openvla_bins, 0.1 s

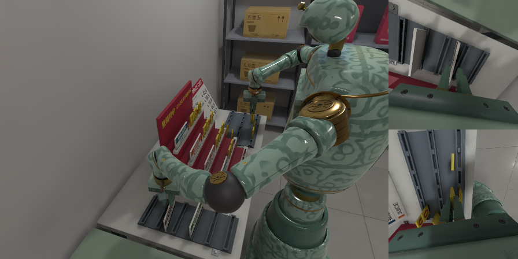R 322 -99 1333, 3 81 58, 99 7 -15, 5. L -97 268 887, 4 82 58, -98 -9 18, 16. Base. Camera 824, -3 -81 -58

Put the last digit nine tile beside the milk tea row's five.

122 132 119 127 101 109 0 128 128 128 128 128 128 37 128 128 128
